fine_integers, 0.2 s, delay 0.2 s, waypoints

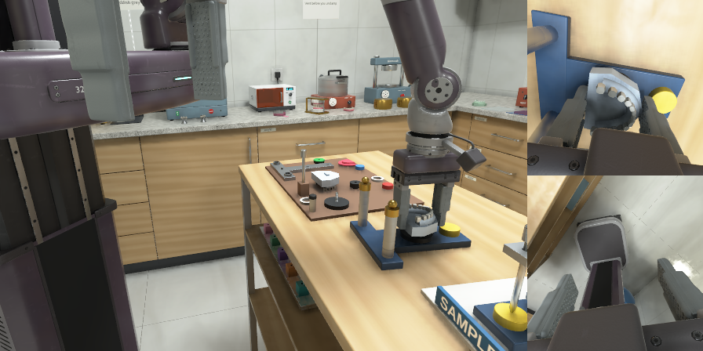R 316 -152 1165, 0 0 -100, 0 -100 0, 94. L 486 260 908, 1 0 -100, 85 52 0, 59. Base. Camera 489 -351 1187, -42 85 -33, 90 44 -3
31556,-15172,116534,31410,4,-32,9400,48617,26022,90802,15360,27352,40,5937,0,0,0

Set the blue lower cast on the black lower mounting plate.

31529,-15153,116544,31414,3,-15,9400,48582,26004,89808,15359,27344,49,4930,5,-10,-6
